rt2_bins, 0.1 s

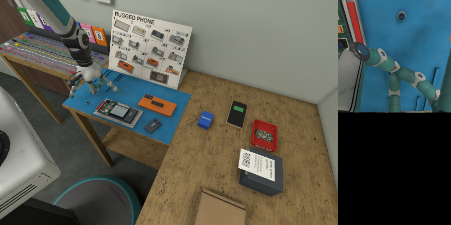R 424 272 41, 0 0 -100, 56 83 0, 10, tips 0 -13 133, 104 -34 136, 8 10 133, -8 11 133, -103 -33 138. Base. Camera 235 -355 604, 47 40 -79, 69 -72 4

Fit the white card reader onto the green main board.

0 124 113 129 127 127 109 255 128 128 128 128 128 128 128 128 128 128 128 128 128 128 128 128 128 128
